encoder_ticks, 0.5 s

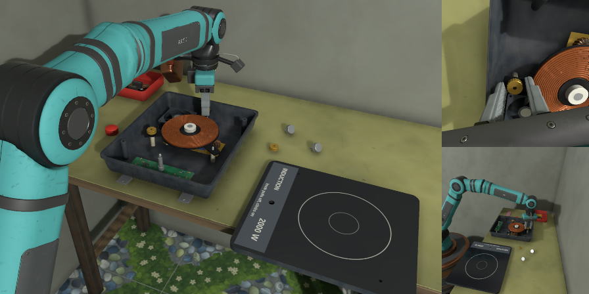R joints -24 26 76 0 78 -111, 835 345 54, 0 0 -100, -71 -70 0, 31. Base. Camera 175 -365 639, 57 56 -59, 71 -70 1
1774,2340,2915,2047,2934,790,31,0,0,2048

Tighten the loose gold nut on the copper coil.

1774,2340,2915,2048,2934,185,31,0,0,2048
